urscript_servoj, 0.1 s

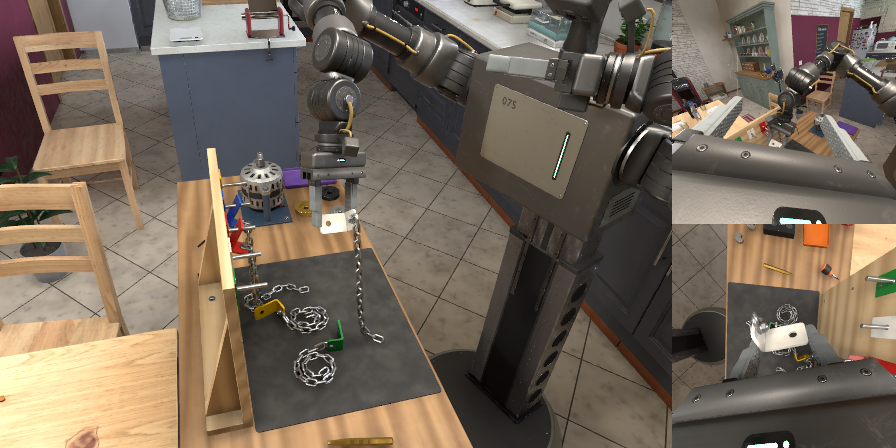R joints 123 25 -112 109 -50 13 -88, 544 -82 333, 23 36 -90, 97 -7 22, 60. L joints 103 51 -37 141 -53 -2 -59, 384 96 637, 44 -90 -7, -86 -39 -33, 110. Torso joints 818. Base. Camera 967 529 872, -46 -66 -60, -83 56 2
servoj([2.1430, 0.4421, -1.9600, 1.9060, -0.8665, 0.2304, -1.5430]) # right
rq_move(116) # right
servoj([1.7970, 0.8911, -0.6541, 2.4538, -0.9294, -0.0334, -1.0224]) # left
rq_move(0) # left
set_torso([0.818])
set_base([0.000, 0.000, 0.0000])

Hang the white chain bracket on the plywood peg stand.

servoj([2.0861, 0.5273, -1.9827, 1.9215, -0.7373, 0.0695, -1.8609]) # right
rq_move(139) # right
